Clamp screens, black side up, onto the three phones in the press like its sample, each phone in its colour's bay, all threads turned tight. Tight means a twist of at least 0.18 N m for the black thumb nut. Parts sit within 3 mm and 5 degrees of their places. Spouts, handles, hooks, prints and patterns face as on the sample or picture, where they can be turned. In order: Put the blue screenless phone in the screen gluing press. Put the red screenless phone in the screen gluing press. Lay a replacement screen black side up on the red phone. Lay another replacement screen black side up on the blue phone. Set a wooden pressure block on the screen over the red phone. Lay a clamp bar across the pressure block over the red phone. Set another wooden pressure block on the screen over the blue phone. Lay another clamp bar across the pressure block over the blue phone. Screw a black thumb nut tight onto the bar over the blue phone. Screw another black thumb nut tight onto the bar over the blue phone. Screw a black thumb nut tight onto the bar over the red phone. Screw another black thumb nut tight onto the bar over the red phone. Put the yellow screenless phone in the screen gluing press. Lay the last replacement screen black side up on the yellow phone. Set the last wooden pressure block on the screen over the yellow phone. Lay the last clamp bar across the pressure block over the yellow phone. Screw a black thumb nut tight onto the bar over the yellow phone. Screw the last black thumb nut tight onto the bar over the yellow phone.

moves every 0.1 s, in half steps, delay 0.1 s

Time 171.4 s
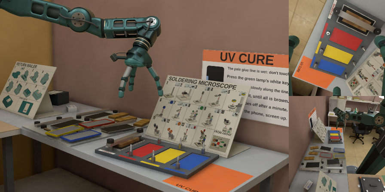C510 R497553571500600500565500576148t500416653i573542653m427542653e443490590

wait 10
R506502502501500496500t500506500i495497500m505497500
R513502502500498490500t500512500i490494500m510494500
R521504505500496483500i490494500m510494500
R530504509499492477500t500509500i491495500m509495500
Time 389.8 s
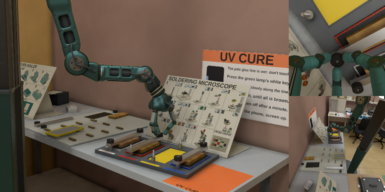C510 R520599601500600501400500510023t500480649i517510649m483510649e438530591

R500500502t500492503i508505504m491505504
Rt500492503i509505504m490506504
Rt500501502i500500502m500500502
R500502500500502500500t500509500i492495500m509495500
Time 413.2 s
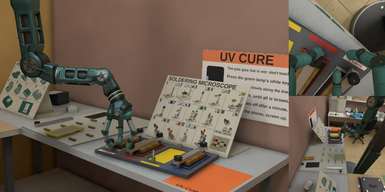C510 R481600563500600499414500551049t500462653i526515652m474515652e401532582

R556500527500496500500t500505500
R554502488t500501501
R533500461502496499500t500498501
R499498445t500496501
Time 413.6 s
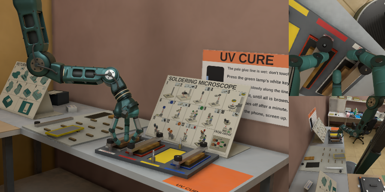C510 R489600570500600499414500550040t500475651i526515652m474515652e408531582

R467498451t500494502
R443500476
R443502511
R462502542499500503500t500506499
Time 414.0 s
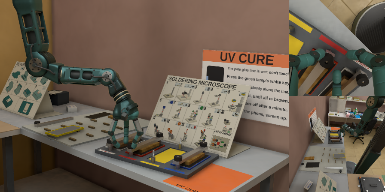C510 R486599561501600500413501549047t500465654i526515652m474515652e405532581

R495502555501498502500
R532500551t500506498
R551500525500496500500t500501500
R552502489t500498500
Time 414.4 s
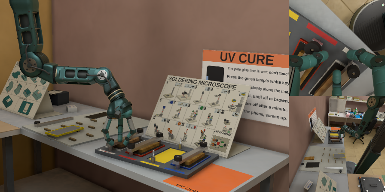C510 R484599570500600500413500549041t500474651i526515652m474515652e405532582

R533500461t500497501
R500500447t500495501
R468500453t500496501
R444500479500500500500
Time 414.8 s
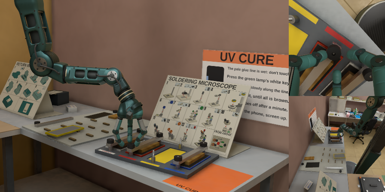C510 R490600563500600500412500547045t500467653i526515652m474515652e408531580

R445500510500498500500
R461502540t500506499
R492502554t500508498
R528500555t500508498
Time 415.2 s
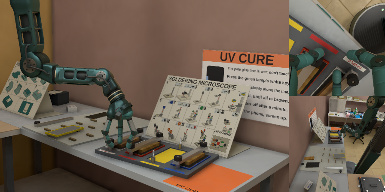C510 R481599563500600499412500547047t500465654i526515652m474515652e401532581

R552500531500496500500
R552502494t500499501
R534500463t500497501
R502500446502498499500t500496501
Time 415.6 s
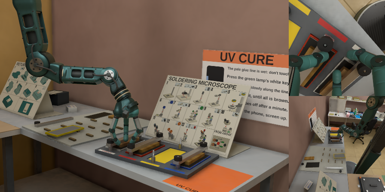C510 R490600569500600500411500546041t500474651i526515652m474515652e409531581

R469500452500498500500t500496501
R445500475
R444500508
R459502541t500505499
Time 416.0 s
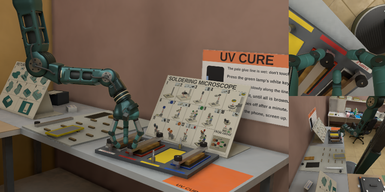C510 R486599561501600500411501545047t500465654i526515652m474515652e405532580

R490502555501498502500t500507498
R526500556
R549500530500496500500t500501500
R550502495
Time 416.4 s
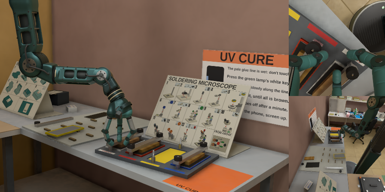C510 R484599569500600500411500545041t500474651i526515652m474515652e405532582

R534502463t500498501
R504500446t500496501
R489500452500498500500t500495501
R504500476
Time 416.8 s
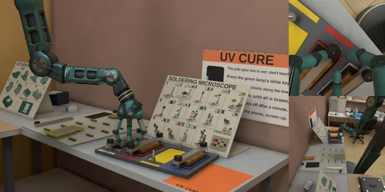C510 R491599565500600500410500544044t500469653i526515652m474515652e409531581

R522500499t500501500
R520500506t500501500
hold
hold
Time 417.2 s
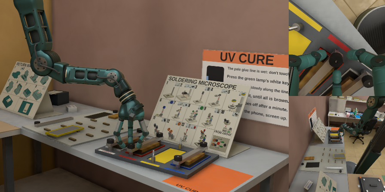C510 R492600562500600500410500543044t500469653i526515652m474515652e412531580

hold
hold
hold
R498500501
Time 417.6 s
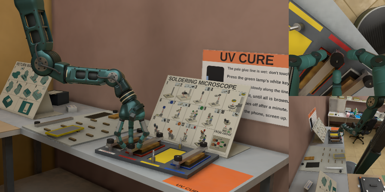C510 R492600562500600500410500543044t500469653i526515652m474515652e412531580

hold
hold
hold
R482498495
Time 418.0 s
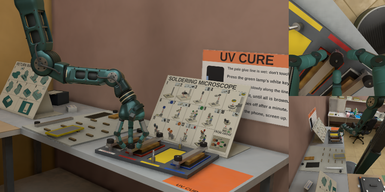C510 R492600562500600500410500543044t500469653i526515652m474515652e412531580

R464498492
R449498495
R449500504
R455502523t500504499
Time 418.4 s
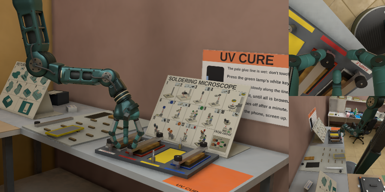C510 R487599561501600500410501543046t500466653i526515652m474515652e406532580

R471504542t500506498
R502502552t500506498
R529500548
R545500521t500500501
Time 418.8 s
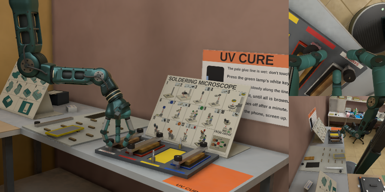C510 R481599567500600500410500544043t500471652i526515652m474515652e400532582

R549502493t500501501i498499500m502499500
R544500462t500500501i497498499m504498499
R534500445t500503499i492495497m509495497
R516500453t500506498i489493496m512493496
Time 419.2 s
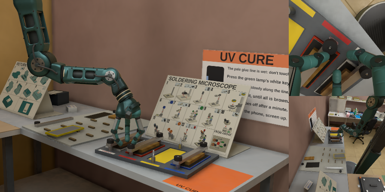C510 R490600568500600501410500543038t500475652i525514652m475514652e409531581

R503502479t500499501i501500501m499501501
hold
Rt500494502i507504503m493504503
Rt500498500i503502501
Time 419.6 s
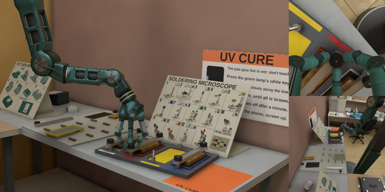C510 R492600561500600500410500543033t500475652i521512651m479512652e412531580

Rm499501501
R502500499m500500499
R503500501m500500499
hold
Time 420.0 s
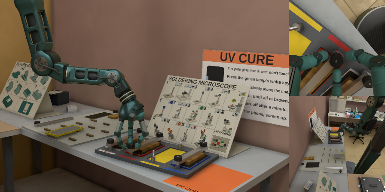C510 R492600562500600500410500543039t500473652i524514652m476514653e412531580

hold
hold
R497500499t500497500i502501500m498501500
R492500497
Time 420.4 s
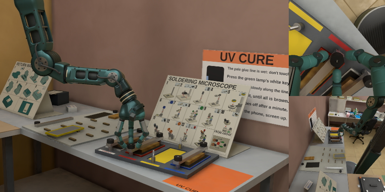C510 R493600562500600500410500543039t500473652i524514652m476514652e412531580

R479500497i502501500
R467498495
R452498500
R446500512
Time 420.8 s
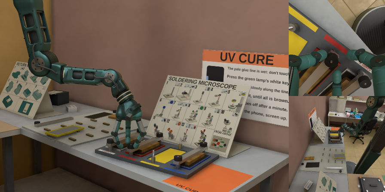C510 R489600561500600500410500543044t500469652i526515652m474515652e408531580

R458504537t500505499
R481504559t500509498
R516504569t500510498
R548502562
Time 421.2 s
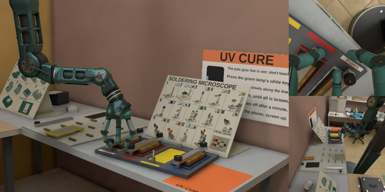C510 R481599567501600500411500545043t500471652i526515652m474515652e401532582

R558504520t500500501
R555502477t500501500i498499500m502499500
R534498445i496498499m503498499
R513498437t500505498i492495497m507496498
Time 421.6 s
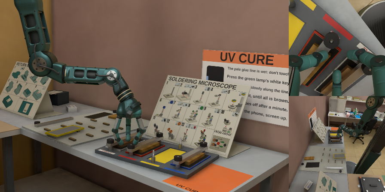C510 R491600571500600500410500543042t500472652i526515652m474515652e410531582

R501498458t500499500i499500500m500500501
Rt500502499i497498499m503498499
Rt500498501i503502501m498501501
R501502502t500499501i502501501
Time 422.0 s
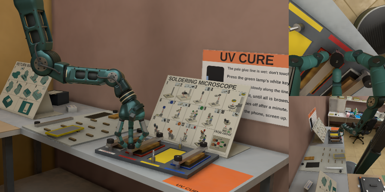C510 R492599562500600501410500543035t500474651i522512651m478513652e412530580

Rt500500501i500500501m500500501
R499502498500504500500t500506501i494497501m506497501
R498504501500506500500t500504500i499499500m501499500
R499504503500506500500t500507498i492495497m508495497
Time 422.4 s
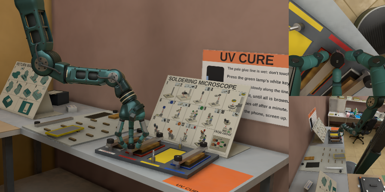C510 R493600562500600500411500545031t500476653i520512652m480512653e413530580

R501502502500506500500t500502500i498499500m502499500
R501500502500506500500i497498501m503498501
R501500502500512500500t500502499i497498499m502499499
R500500500500542500500t500511495i486492492m513493493
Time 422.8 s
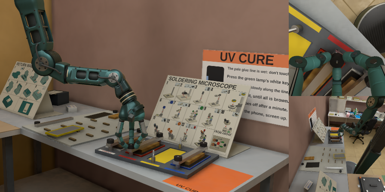C510 R493600562500600500412500548026t500479652i519511653m482510652e413530580

R500500500501576502500t500516492i480488487m518489488
R501500502500596500500t500517492i480488487m519489488
R501498502500602500500t500515493i482490490m517490490
R501498502500604500500i481489489
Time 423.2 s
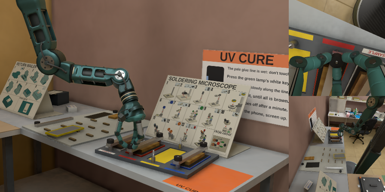C510 R492601562500600501442499582022t500480651i517510651m484509651e418529581

R501498502500604500500t500518491i478488487m520488488
R501498502500602500500t500515493i481489489m517490490
R501498502500604500500
R501498502501604502500t500518491i479488487m520488488
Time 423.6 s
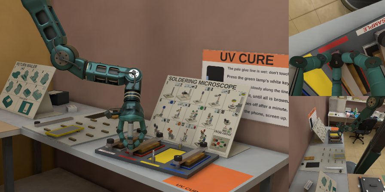C510 R493601562501600500520500598022t500480652i517510651m484509651e435522581

R499498503501604502500t500520489i476486484m522487486
R498498501501604502500t500522488i475485483m523486485
R496498502501600502500m522487485
R498498501500568500500i477486484m523486484
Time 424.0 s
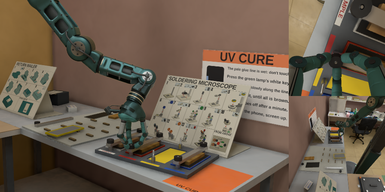C510 R493601562500600500581500559021t500480651i515509650m484509651e450512577

R498498501500530500500
hold
hold
hold
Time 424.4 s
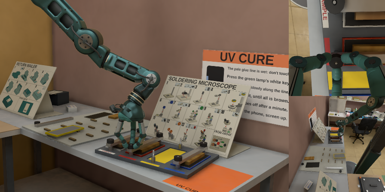C510 R493601562500600500591500541022t500480651i515509650m483510651e452509576

hold
Rt500512494i487492492m514491492
Rt500501500i499499500m502499500
Rt500499500i501500500m499500500
Rt500498500i501501500m499500500
Rt500498499i502501499m499501499
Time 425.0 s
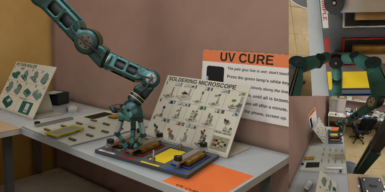C510 R493600562500600500591500541025t500478652i516510651m481511652e452509576

hold
Ri501501500
Rt500501500
Rt500501500
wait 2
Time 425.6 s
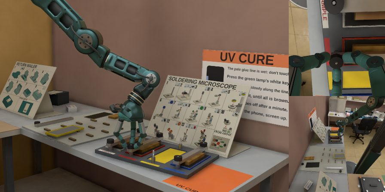C510 R492600562500600500591500541028t500477651i518511651m480511651e452509576

R500488500t500498500i501500500m499501500
R502476499
R504464500500498496500i502501500m498501500
R507460506500496491500t500496501i505503501m496502501
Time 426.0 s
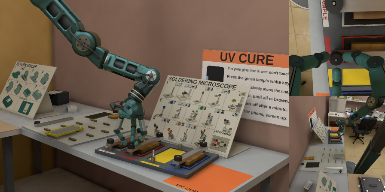C510 R493596562501600500591499541031t500476651i519511651m479512651e448513576

R510470522499488483500t500491501i510506501m491505501
R513486538497478475500t500485501i514508501m487508501
R510496555499470470500t500482501i517510501m484509501
R504498566498464468500t500481500i517510501m483510500
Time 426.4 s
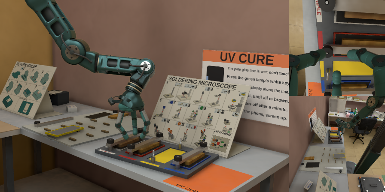C510 R496592567514599500585488551053t500464652i530517652m470517652e440519579

R489498577499458470500t500482500i517510500m483510500
R474496582498454472500t500482500i517510500m483510500
R458494585499452478500t500485500i514508500m486508500
R446494584499452483500
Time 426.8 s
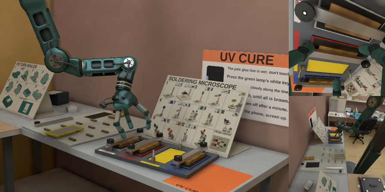C510 R493591583533594506562473574100t500442653i550529653m450529653e422528585

R433496584497450488500
R421498582497448493500
R410500578497448497500
R403500571496450500500
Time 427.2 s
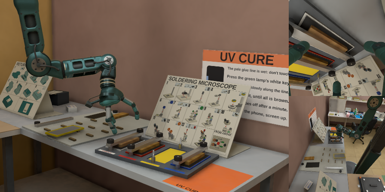C510 R476590603535592518525472593113t500435652i556532653m444532653e399532585

R399502564493450503500
R401504557493448508500
R404506550491450509500
R407506547489450509500
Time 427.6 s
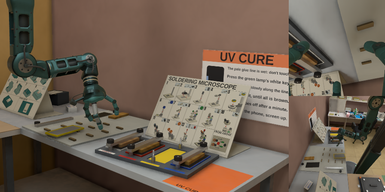C510 R457591614526594523495478597113t500435652i556532653m444532653e390532580

R411506545487450510500
R414506544487450510500
R418508542486452508500
R422508542484452509500
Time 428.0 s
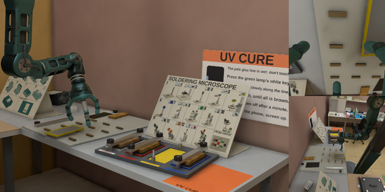C510 R436592624511598519459487590113t500435652i556532653m444532653e388532573

R424508541482452508500
R428510540482452508500
R435512541485456505500
R446512540488460503500
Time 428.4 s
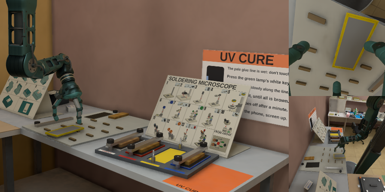C510 R423594631503600509434495575113t500435652i556532653m444532653e391532575

R458512533490466502500
R466512522490474502500
R475512512492482502500
R485508505495488502500
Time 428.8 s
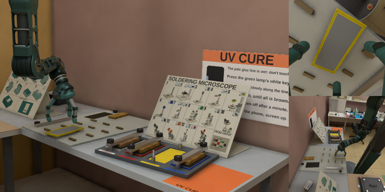C510 R414596637501600502419500559113t500435652i556532653m444532653e394533580

R494504501
hold
hold
R500508500
R499516503
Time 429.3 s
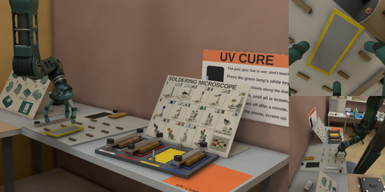C510 R413597637500600500417500556113t500435652i556532653m444532653e394533582

R499526503
R501534502
R500540500
R500540500
